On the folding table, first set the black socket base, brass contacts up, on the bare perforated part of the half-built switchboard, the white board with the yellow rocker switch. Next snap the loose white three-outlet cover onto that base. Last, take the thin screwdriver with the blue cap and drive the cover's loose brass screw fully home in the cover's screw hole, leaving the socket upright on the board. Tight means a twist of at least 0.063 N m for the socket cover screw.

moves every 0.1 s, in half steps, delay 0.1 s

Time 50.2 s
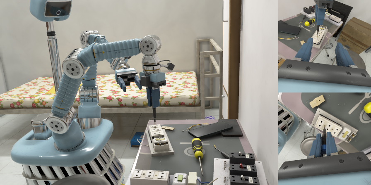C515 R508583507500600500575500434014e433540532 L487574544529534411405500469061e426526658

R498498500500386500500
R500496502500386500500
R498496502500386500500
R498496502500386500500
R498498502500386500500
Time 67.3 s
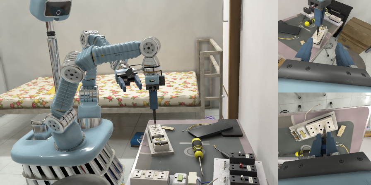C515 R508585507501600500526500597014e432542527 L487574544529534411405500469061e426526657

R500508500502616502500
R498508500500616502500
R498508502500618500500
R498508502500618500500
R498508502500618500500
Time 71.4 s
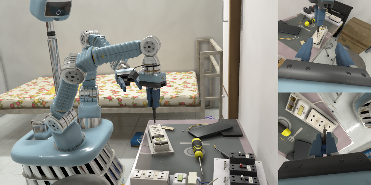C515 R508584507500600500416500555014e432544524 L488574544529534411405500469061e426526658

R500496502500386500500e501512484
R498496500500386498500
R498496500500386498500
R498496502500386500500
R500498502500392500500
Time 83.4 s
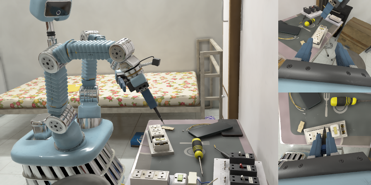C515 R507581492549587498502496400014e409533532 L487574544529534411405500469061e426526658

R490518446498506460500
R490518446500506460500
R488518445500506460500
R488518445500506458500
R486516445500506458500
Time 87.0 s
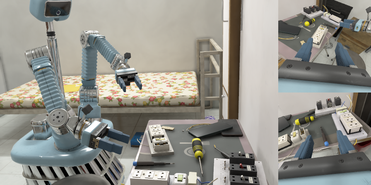C515 R479594457590534473471501404064e394532533 L488574544529534411405500469061e426526658

R457448512503508516500
R474468507502506510500
hold
hold
R500496502
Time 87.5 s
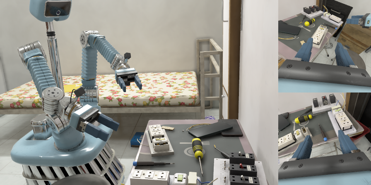C515 R473587458586542470467500406070e387530540 L488574544529534411405500469061e426526657

hold
hold
hold
hold
hold
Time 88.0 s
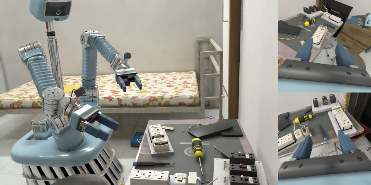C515 R473587458586542470467500406070e387529540 L487574544529534411405500469061e426526658

hold
hold
hold
hold
hold
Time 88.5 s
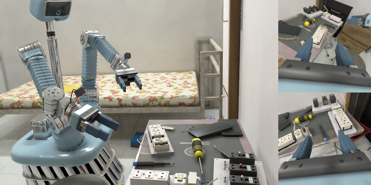C515 R473587458586542470467500406070e387529540 L487574544529534411405500469061e426526658

done
